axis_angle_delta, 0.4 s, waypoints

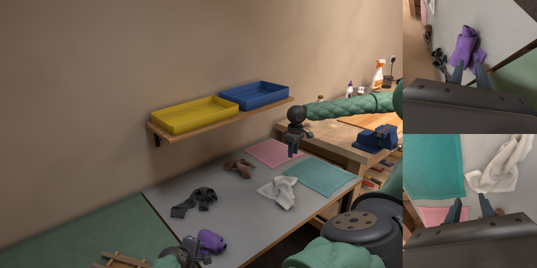R 650 -320 171, 0 0 -100, -17 99 0, 40. L 551 327 49, 38 -70 -60, -28 53 -80, 27. Camera -49 678 856, 75 -50 -43, -57 -82 -6

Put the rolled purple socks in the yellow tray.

right position: 0.0 0.0 0.0
left position: 0.1 -0.1 2.1; rotation: 0.87 0.47 -0.13 10.5; gripper: 3.9
